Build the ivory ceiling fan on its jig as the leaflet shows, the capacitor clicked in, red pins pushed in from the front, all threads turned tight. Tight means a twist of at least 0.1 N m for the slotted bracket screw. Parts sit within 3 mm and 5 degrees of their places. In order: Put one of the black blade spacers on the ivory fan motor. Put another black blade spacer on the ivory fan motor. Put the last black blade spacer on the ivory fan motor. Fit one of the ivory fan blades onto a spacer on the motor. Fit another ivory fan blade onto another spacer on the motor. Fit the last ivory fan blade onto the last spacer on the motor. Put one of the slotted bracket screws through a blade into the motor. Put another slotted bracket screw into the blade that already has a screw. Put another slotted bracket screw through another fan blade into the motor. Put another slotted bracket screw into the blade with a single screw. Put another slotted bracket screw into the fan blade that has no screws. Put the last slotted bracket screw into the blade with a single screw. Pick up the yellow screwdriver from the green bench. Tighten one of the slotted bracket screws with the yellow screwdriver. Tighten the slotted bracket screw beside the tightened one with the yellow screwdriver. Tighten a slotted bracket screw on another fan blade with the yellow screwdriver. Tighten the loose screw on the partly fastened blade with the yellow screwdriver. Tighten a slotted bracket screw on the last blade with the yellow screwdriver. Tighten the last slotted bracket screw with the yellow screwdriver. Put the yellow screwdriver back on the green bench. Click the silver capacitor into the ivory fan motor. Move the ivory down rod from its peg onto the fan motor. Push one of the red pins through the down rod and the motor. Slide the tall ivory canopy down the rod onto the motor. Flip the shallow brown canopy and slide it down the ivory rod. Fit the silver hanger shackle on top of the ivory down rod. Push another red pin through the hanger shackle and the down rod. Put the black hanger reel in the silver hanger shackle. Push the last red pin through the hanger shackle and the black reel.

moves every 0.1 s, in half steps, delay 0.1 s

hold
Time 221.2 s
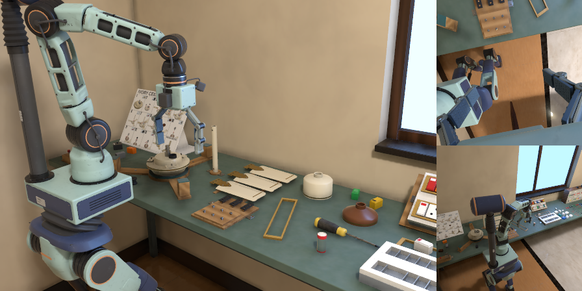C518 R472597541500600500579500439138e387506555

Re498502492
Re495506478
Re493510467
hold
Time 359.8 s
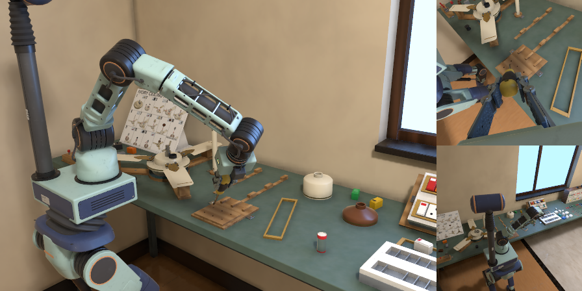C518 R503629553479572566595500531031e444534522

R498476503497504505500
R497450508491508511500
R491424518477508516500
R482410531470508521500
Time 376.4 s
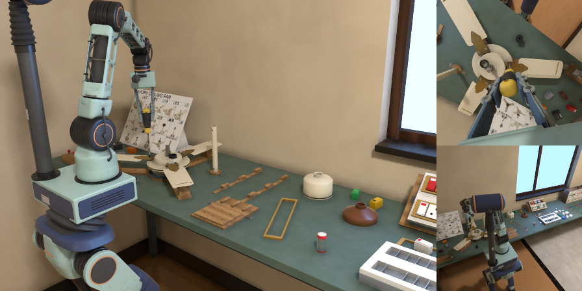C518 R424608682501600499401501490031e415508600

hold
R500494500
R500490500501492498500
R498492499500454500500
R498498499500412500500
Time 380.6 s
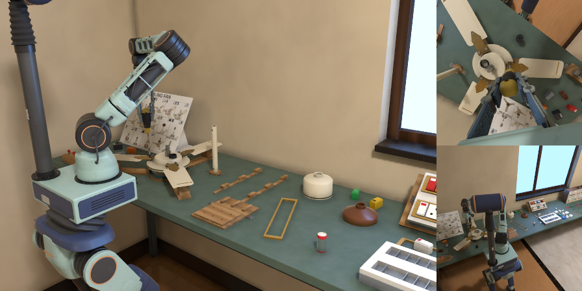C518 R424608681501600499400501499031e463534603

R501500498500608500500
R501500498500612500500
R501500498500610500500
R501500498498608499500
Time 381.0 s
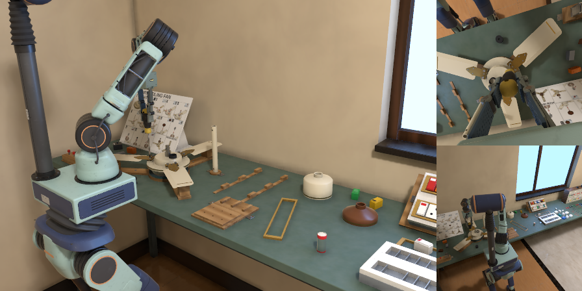C518 R425608681499600498441501581031e451522599

R501500498498610499500e452468493
R499500497498610499500
R499500497498610499500
R499500497498610499500
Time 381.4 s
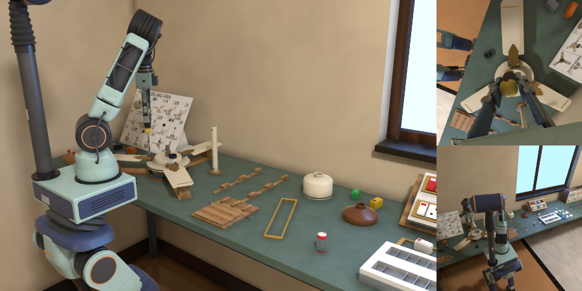C518 R425608681497600499510502600031e443517598

R498500499498610499500
R497500498498610499500e457482496
R497500498498610499500
R498500499498612499500
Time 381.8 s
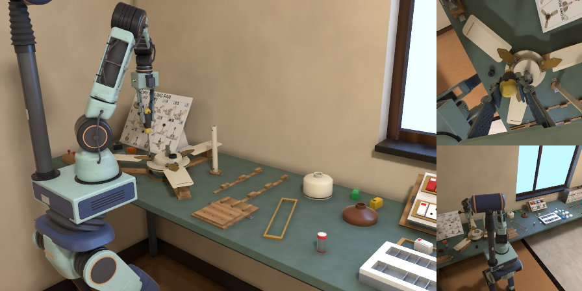C518 R425608680497600501587502550031e429510596

R498500499498610499500
R498500499498610499500
R498500499500610500500
R498500499500610500500
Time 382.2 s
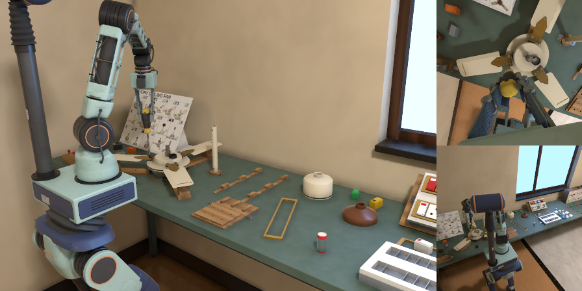C518 R424608680498600503595503469031e421508596

R497500501498610499500
R499500502498610499500e492500505
R499500502499610502500
R502500501499610502500
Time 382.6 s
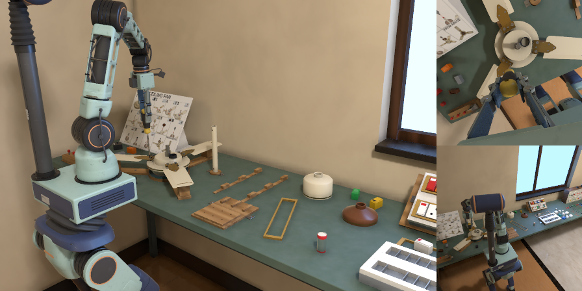C518 R424608681501600503539502408031e418507596

R499500502498610499500
R499500502498612499500
R502500501500610500500
R502500501500612500500
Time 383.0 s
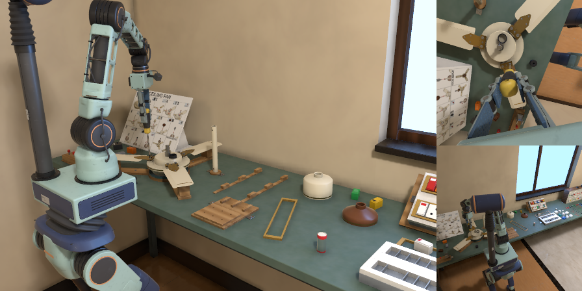C518 R424608681502600501458502409031e416507598

R502500501500612500500
R502500501498610499500
R502500501498602499500
R502500501500564500500
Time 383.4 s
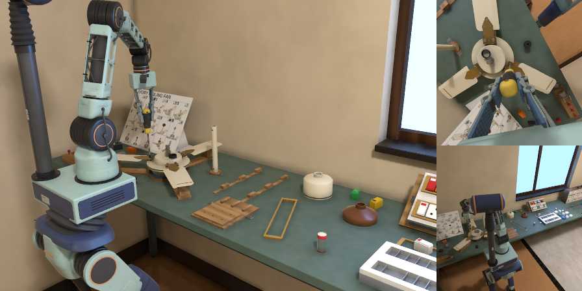C518 R424608682502600499405501470031e414508600

hold
hold
hold
R500494500
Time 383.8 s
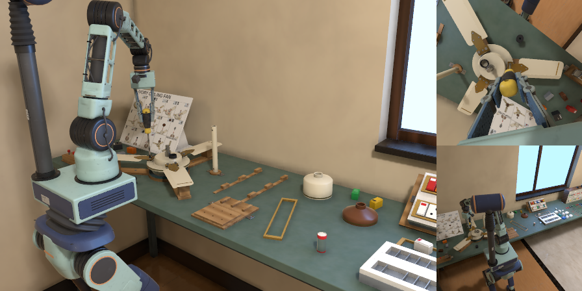C518 R424608682501600499401501489031e414508600

R500490500501494498500
R498492499500454500500
R498498499500412500500e512498493
R498500499500394500500
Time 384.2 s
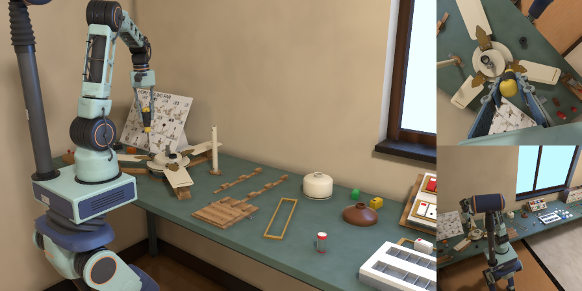C518 R424607682502600500410502456031e415507599

R499500497500390500500
R498498499500390500500
R498498499500390500500
R499500497499390502500
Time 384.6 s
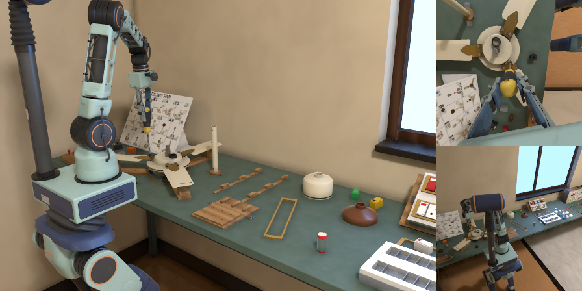C518 R424607681502600502473502404031e416507597

R499500497499388502500
R501500498500390500500
R501500498500390500500e516502494
R502500497500388500500
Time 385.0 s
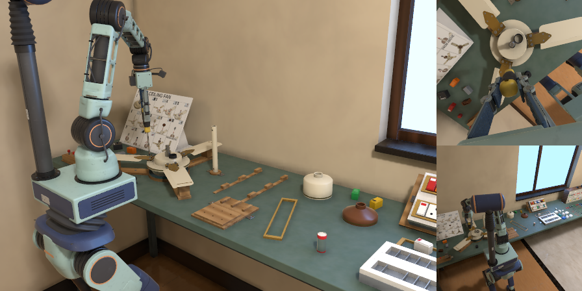C518 R424607681500600503545503411031e417507596

R504500498500388500500
R501500498500388500500
R500500500500390500500e531508501
R502500501500390500500
